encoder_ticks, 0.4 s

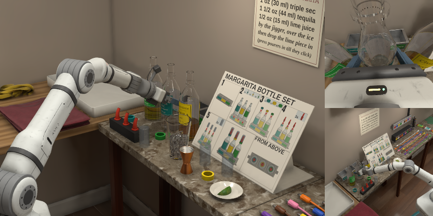R joints -45 52 65 -75 28 -89, 733 529 117, 84 20 -51, 23 -97 0, 95. Torso joints 398. Base. Camera 23 -1228 865, 33 86 -38, 93 -36 0
1537,2641,2784,1192,2365,1035,95,398,0,0,2048

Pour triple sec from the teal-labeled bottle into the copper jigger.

1538,2642,2783,1195,2365,1032,50,398,0,0,2048
